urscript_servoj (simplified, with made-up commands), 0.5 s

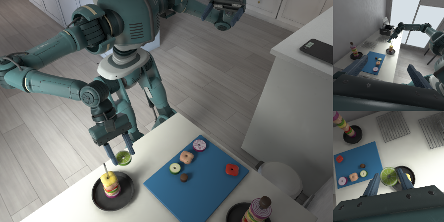R joints 113 90 -111 114 -108 66 38, 457 -454 221, 51 -10 -86, -17 -99 1, 49. L joints 55 39 -16 116 -71 80 -24, 403 98 435, 11 -93 -36, -99 -7 -12, 110. Torso joints 416. Base. Camera 829 -681 853, -45 52 -72, 75 66 0
right: servoj([1.9705, 1.5706, -1.9455, 1.9948, -1.8903, 1.1574, 0.6574])
right: rq_move(142)
left: servoj([0.9574, 0.6868, -0.2726, 2.0270, -1.2446, 1.3904, -0.4230])
left: rq_move(0)
set_torso([0.416])
set_base([0.000, 0.000, 0.0000])

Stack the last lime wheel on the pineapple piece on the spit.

right: servoj([2.0777, 1.8539, -1.9147, 2.1155, -1.8765, 1.2966, 0.5069])
right: rq_move(146)
left: servoj([0.9565, 0.6874, -0.2726, 2.0269, -1.2453, 1.3902, -0.4237])
